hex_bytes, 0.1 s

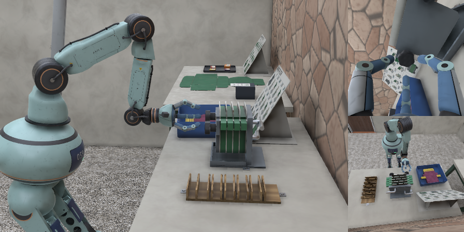R 84 488 1789, 99 -1 -11, 3 98 21, 58, tips 0 -37 147, 32 19 147, -32 19 147. Base. Camera 1429, 0 26 96, 100 1 0

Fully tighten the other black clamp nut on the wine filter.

7FB80085B800800800975800800800800800800800800800800800800
